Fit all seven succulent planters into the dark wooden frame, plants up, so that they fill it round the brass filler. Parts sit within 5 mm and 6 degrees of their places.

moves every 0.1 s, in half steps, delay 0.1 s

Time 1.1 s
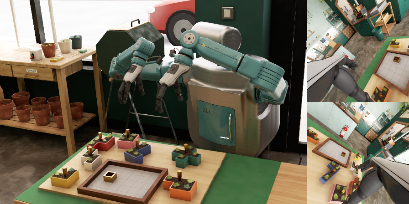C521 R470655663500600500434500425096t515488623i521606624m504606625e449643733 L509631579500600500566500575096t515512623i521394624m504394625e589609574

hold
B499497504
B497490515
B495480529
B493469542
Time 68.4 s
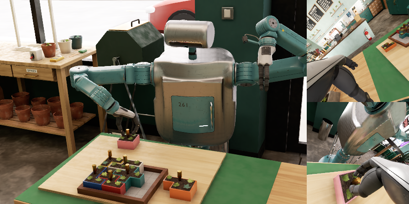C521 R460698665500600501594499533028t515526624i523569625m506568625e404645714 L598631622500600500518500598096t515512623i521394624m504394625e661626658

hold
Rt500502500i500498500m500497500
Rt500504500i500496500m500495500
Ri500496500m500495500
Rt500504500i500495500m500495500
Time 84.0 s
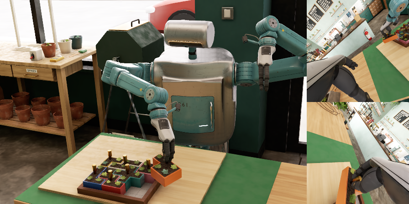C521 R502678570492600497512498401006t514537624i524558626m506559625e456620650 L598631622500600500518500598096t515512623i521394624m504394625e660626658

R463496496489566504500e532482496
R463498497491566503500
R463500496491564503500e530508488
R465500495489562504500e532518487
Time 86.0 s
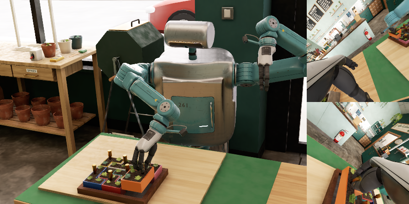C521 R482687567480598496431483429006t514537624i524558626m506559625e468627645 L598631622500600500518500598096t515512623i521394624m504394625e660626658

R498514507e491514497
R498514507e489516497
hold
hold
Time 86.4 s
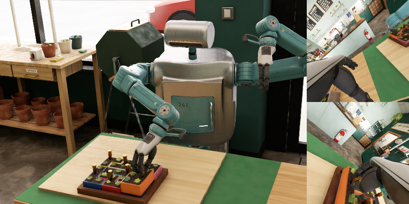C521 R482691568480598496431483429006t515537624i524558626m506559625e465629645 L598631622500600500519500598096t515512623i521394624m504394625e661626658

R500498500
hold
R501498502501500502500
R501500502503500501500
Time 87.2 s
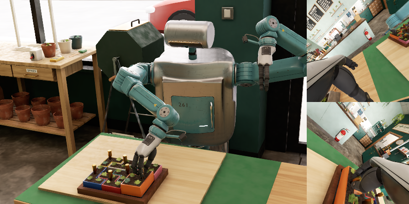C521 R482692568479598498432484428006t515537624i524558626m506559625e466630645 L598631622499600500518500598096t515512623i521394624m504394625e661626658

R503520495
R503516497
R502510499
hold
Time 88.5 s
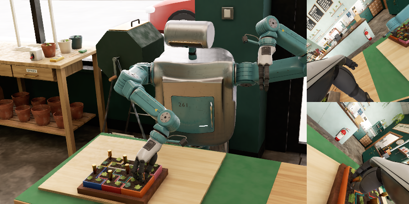C521 R482696567479598498432484428012t515534625i524561626m506562626e467633644 L598631622500600500518500598096t515512623i521394624m504394625e661626658

Rt500491500i500509499m500509499
Ri500506500m500505500
Rt500497500i500502500m500500501
Ri500499500m500498500
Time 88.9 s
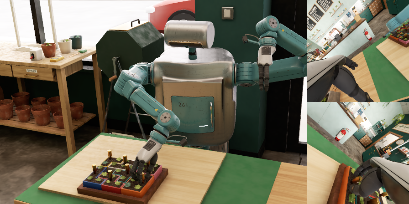C521 R482696568479598498432484428029t515525624i524569625m506570626e467633644 L598631622500600500518500598096t515512623i521394624m504394625e661626658

Ri500499500m500499500
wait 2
R500490500
R500476500
R500456500
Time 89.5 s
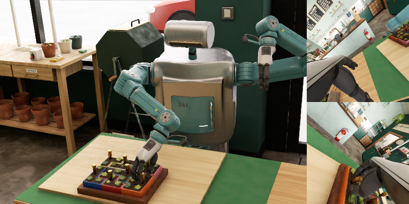C521 R482696568479598498432484428028t515525624i524568625m506569625e467633644 L598631622500600500518500598096t515512623i521394624m504394625e661626658

R496438501
R477426508501500497500e472456518
R455426517501500496500e450448527
R429444526500500494500e427454535
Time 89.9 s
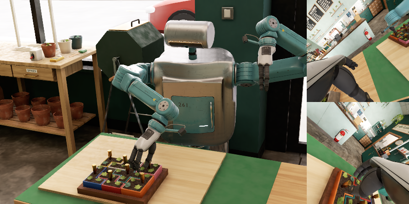C521 R480683568480598498432485428028t515525624i524568625m506569625e464626646 L598631622499600500518500598096t515512623i521394624m504394625e660626658

R413464531501500491500
R405476532501500491500
R403480532501500491500
R404480534501500491500e422490551
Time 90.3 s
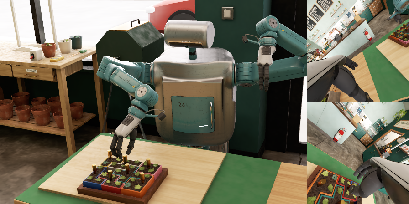C521 R460674575486599498432489428028t515525624i524568625m506569625e442619657 L598631622499600500519500598096t515512623i521394624m504394625e661626658

R404480534501500491500e428492556
R404480534501500491500e432500556
R404480534501500491500e441500556
R406480533501500491500
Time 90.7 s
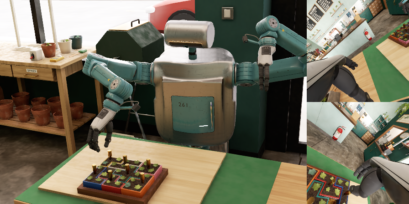C521 R440669583493600499431494428028t515525624i524568625m506569625e428618670 L598631622499600500519500598096t515512623i521394624m504394625e661626658

R406480533502502493500
R410482532502502493500
R415482528500500494500
R426484525501500496500
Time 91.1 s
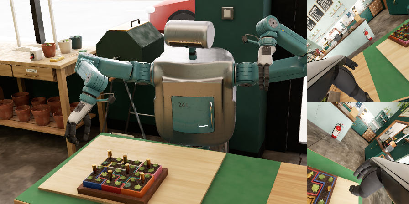C521 R422666589498600500430499428028t515525624i524568625m506569625e420620678 L598631622499600500519500598096t515512623i521394624m504394625e661626658

R444488521
R463492515
R477496508e497494509
R489498504e499494504
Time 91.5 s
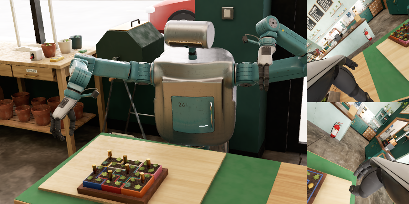C521 R409663594500600500431500428028t515525624i524568625m506569625e416621684 L598631622499600500518500598096t515512623i521394624m504394625e661626658

R498498501
hold
hold
hold
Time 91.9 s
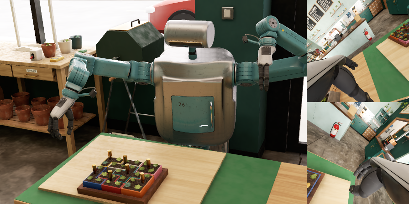C521 R408663594500600500430500428028t515525624i524568625m506569625e416621685 L598631622500600500519500598096t515512623i521394624m504394625e661626658

hold
hold
hold
hold
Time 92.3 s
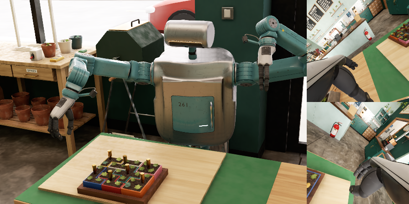C521 R408663594500600500430500428028t515525624i524568625m506569625e416621685 L598631622500600500518500598096t515512623i521394624m504394625e661626658

hold
hold
hold
hold
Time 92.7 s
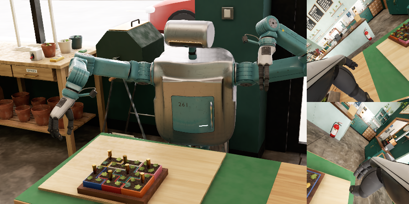C521 R408663594500600500430500428028t515525624i524568625m506569625e416621685 L598631622500600500518500598096t515512623i521394624m504394625e661626658

done
